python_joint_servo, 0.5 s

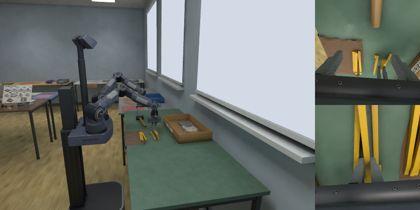R joints -54 88 -70 76 -118 -65 73, 539 -13 50, 0 0 -100, -100 -7 0, 11. L joints 40 43 50 102 -37 53 -64, 464 170 141, 0 -39 -92, 100 1 -1, 100. Torso joints 596. Base. Camera 260 -1587 688, 19 95 -25, 98 -19 0
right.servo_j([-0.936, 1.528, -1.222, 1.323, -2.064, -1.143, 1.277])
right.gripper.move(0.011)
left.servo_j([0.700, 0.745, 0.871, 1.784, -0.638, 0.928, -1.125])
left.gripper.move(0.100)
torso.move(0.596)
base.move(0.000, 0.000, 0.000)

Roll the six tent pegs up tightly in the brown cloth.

right.servo_j([-0.802, 1.582, -1.251, 1.092, -2.070, -1.201, 1.462])
right.gripper.move(0.008)
left.servo_j([0.701, 0.745, 0.871, 1.785, -0.638, 0.928, -1.126])
